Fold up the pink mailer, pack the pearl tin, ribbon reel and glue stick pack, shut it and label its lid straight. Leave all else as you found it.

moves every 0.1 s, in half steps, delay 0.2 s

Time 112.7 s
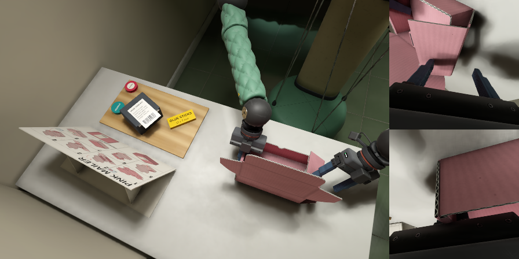C562 R523715324482588457592500461009e525658474 L579696300441577473580550466082e733651348

hold
L496500503500500500487
L478506511500498504500
L461512518500498509479
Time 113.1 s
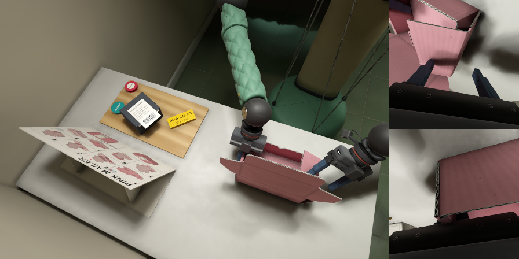C562 R523715324481588457592500461009e525658474 L579696300441576472580549466082e732651348

L458518518
L466520516498500499504
L478530511494500486500
L489540508489500474493e448502488
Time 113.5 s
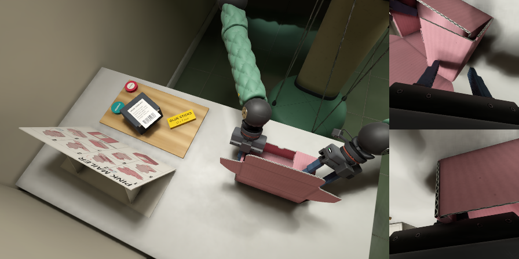C562 R523715324481588457592500461009e525658474 L571699303438573471578553467061e726656352

L496540503486500467500
L504536500485500465472
L511526497485500465500
L510518499487500466490
